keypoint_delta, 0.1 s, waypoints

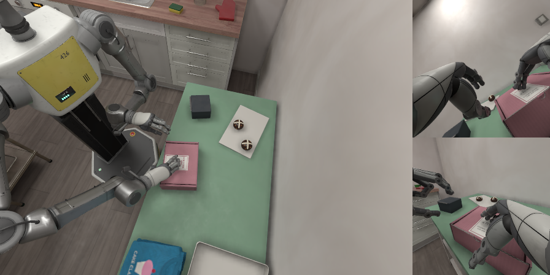R -150 883 314, 1 75 66, 95 -21 24, 104, tips 9 -9 133, 25 112 135, 6 113 135, -11 112 132. L -160 818 440, 74 65 -17, -63 76 14, 56, tips 13 -15 134, 26 -87 135, 7 -87 136, -11 -43 71. Base. Camera 976, 5 89 45, 100 -6 0

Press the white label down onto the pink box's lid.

R502507501498499499498502500t500500500i500500500m500500500r500503500 L501488544487514496509485484t498510499i500489500m500490499r500500500 B500501500
